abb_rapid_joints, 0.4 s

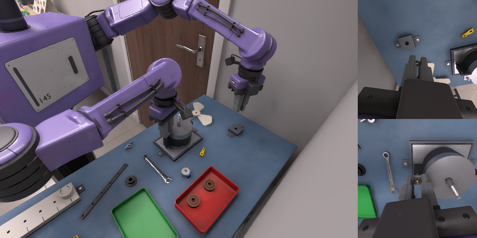R joints 90 6 89 87 55 109 58, 442 78 101, 0 0 -100, 20 98 0, 17. L joints 119 22 39 60 -20 -89 -2, 639 248 148, 0 1 -100, -74 -67 -1, 9. Torso joints 716. Base. Camera 646 -289 544, -29 67 -68, 91 41 1
T_ROB_R: MoveAbsJ [90.3,6.1,89.4,87.3,55.5,108.8,57.8], vmax, fine, tool0;
T_ROB_R: g_MoveTo 17.0;
T_ROB_L: MoveAbsJ [119.2,21.9,39.2,60.2,-20.1,-89.0,-2.1], vmax, fine, tool0;
T_ROB_L: g_MoveTo 8.8;
Set_torso [715.6];
Set_base [0.0,0.0,0.0];

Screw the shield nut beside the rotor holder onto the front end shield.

T_ROB_R: MoveAbsJ [89.8,6.3,89.9,87.2,55.0,109.1,61.4], vmax, fine, tool0;
T_ROB_R: g_MoveTo 0.0;
T_ROB_L: g_MoveTo 0.0;
